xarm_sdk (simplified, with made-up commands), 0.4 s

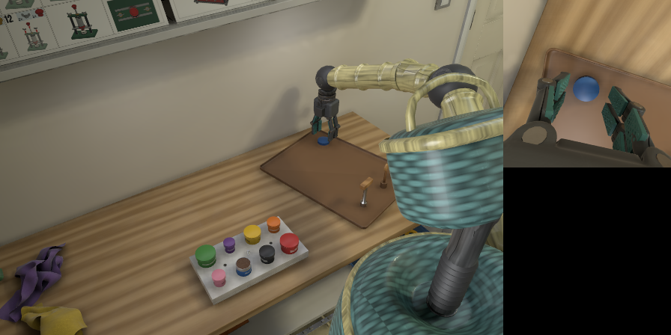R 974 -292 52, 0 0 -100, -89 -45 0, 64. Camera -194 346 949, 75 -21 -63, -32 -94 -7
arm.set_servo_cartesian([974.1, -292.2, 52.1, -179.8, 0.1, -63.5])
arm.set_gripper_position(486)

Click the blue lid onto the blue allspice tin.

arm.set_servo_cartesian([976.1, -291.4, 29.1, -179.8, 0.0, -63.5])
